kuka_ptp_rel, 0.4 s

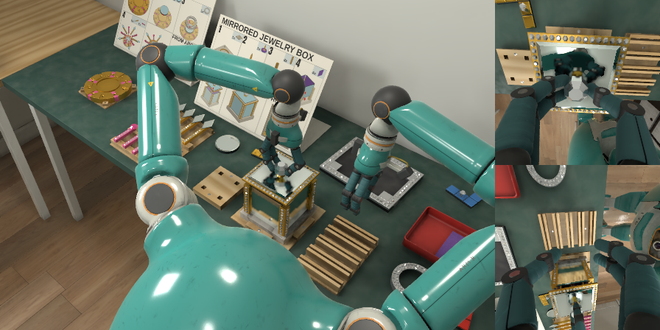R joints 141 54 -75 104 127 -97 -96, 393 -40 1000, -17 1 -98, -98 -1 17, 46, tips 0 -32 146, 12 31 147, -12 31 147. L joints 147 79 -90 124 -61 89 -17, 397 169 960, 0 1 -100, -1 -100 -1, 22, tips 0 19 144, 12 -19 146, -12 -20 146. Torso joints 335. Base. Camera -300 -313 1798, 54 46 -70, 64 -77 0

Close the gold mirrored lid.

R: PTP_REL {A1 -0.06, A2 0.33, A3 0.07, A4 0.21, A5 0.03, A6 -0.04, A7 -0.09}
R: GRIP(45.8)
L: PTP_REL {A1 -0.50, A2 -0.21, A3 -0.15, A4 0.44, A5 -0.56, A6 -0.59, A7 0.39}
L: GRIP(6.9)
